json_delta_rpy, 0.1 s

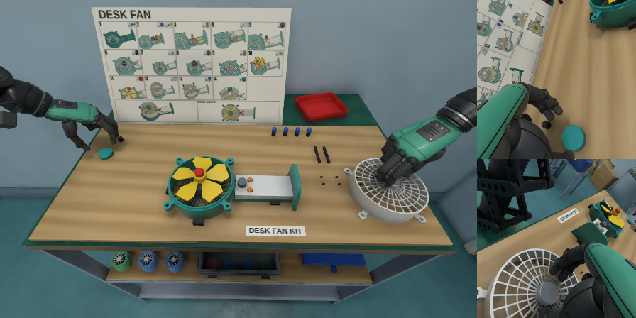R 436 -353 84, 0 0 -100, -33 94 0, 44, tips 15 17 124, 24 76 126, 7 76 125, -10 40 66, -21 39 59. L 567 382 60, 0 0 -100, -49 87 0, 51, tips 14 -14 125, 23 -80 126, 6 -80 126, -10 -40 66, -22 -39 59. Base. Head 0 40. Camera 149 0 469, 66 0 -75, 0 -100 0

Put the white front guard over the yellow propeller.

{"right": {"position": {"x": 0.0, "y": 0.0, "z": -2.7}, "grip": 0.36, "thumb": {"thumb_x": 0.0, "thumb_y": 1.2, "thumb_z": 0.0}, "index": {"index_x": 0.0, "index_y": -1.3, "index_z": 0.0}, "middle": {"middle_x": 0.0, "middle_y": -1.5, "middle_z": 0.0}}}
